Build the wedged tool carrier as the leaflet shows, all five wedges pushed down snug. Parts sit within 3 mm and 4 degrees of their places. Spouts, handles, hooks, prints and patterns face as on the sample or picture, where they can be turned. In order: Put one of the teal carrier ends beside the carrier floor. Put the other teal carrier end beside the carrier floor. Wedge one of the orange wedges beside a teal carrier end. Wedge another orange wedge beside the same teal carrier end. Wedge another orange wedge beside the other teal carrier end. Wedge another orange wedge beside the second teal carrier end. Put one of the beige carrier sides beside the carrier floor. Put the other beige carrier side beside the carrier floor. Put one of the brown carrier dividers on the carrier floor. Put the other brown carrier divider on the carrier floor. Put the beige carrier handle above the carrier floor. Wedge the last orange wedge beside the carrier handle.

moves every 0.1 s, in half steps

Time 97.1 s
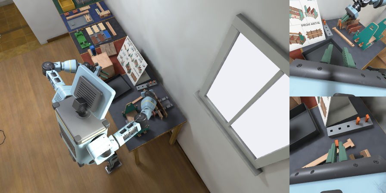C561 R503922494478573565595499532008e498854389 L418891516587547483481500402030e304838497

hold
hold
R507490475501498501500
R513478445503498500500
R523470421504496502500
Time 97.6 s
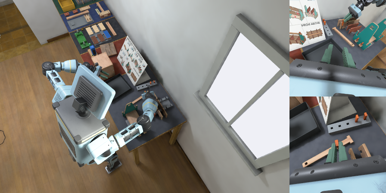C561 R505919487478572565594499533008e503850383 L418891516587547483481500402030e304838497

R524472406504494502500
R524476398504494502500
R524480395505494503500
R526486394505494503500
R524490395503494503500
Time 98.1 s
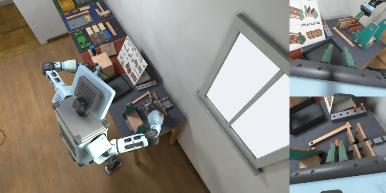C561 R512914459473569567593499538008e517844354 L418891516587547483481500402030e304838497

R524492395503494503500e517498396
R524494395504494502500e511502396
R524498395504494502500e503510395
R523500394503494503500e496514396
R521498395505494503500e488512400
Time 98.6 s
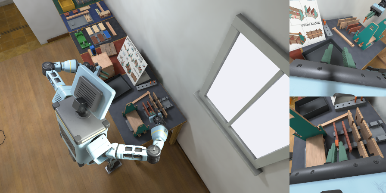C561 R518913429468566568590500543008e519845326 L418891516587547483481500402030e304838497

R517502393505494503500
R510504394504494502500
R499512397503494503500
R475526409504494504500
R452540425505496503500
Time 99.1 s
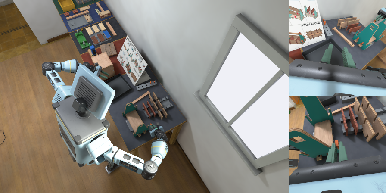C561 R516917402462561569588500547008e512849301 L418891516587547483481500402030e304838497

R435552448505496503500
R432556472505498503500
R454552493
R478542506
R493524507
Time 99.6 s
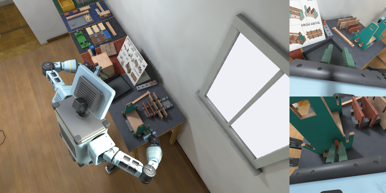C561 R504930398460558571587501548008e509855295 L418891516587547483481500402030e304838497

hold
hold
hold
R500502503501500501500
R500504503504500502500
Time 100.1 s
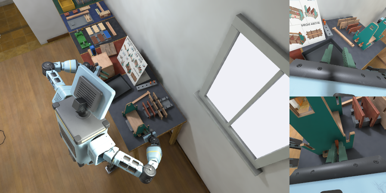C561 R504930398460558571587501548008e509856296 L418891516587547483481500402030e304838497

R500504503504498502500
R500504503504500502500
R500508503501500501500
R499510501
R499510501e505498509
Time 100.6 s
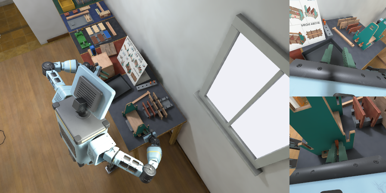C561 R504932399459556572587501549008e509858297 L418891516587547483481500402030e304838497

R499512501499500499500e505498509
R500516500496500498500
R500518500
R500520500
R500520500
